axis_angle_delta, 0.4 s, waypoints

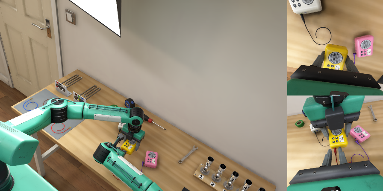R 606 -37 100, 72 5 -69, 7 -100 0, 22. L 681 -48 86, -5 0 -100, 7 -100 0, 64. Camera -81 -498 1213, 66 37 -66, 57 -81 13

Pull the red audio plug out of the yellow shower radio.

right position: 0.2 0.0 -0.2; rotation: 0.98 -0.16 0.11 0.3; gripper: 0.0
left position: -0.1 0.0 0.1; gripper: 5.4
